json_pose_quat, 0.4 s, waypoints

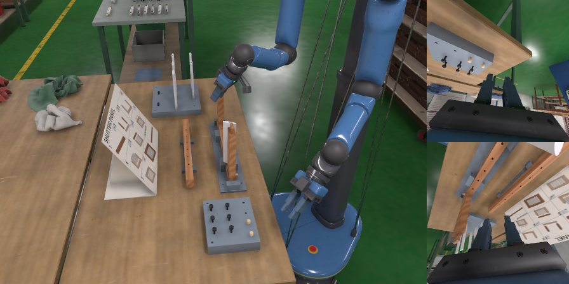R 437 -159 273, 26 -42 -87, 86 51 1, 30. L 453 375 141, 66 7 -75, -10 99 0, 24. Base. Camera 986 1000 982, -34 -74 -59, -90 43 -2
{"right": {"position": [0.437, -0.159, 0.273], "rotation": [0.226, 0.480, 0.839, -0.123], "gripper": 0.030}, "left": {"position": [0.453, 0.375, 0.141], "rotation": [0.356, -0.049, 0.933, 0.019], "gripper": 0.024}, "base": [0.000, 0.000, 0.000]}

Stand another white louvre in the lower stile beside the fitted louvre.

{"right": {"position": [0.412, -0.318, 0.270], "rotation": [0.205, 0.601, 0.756, -0.158]}}
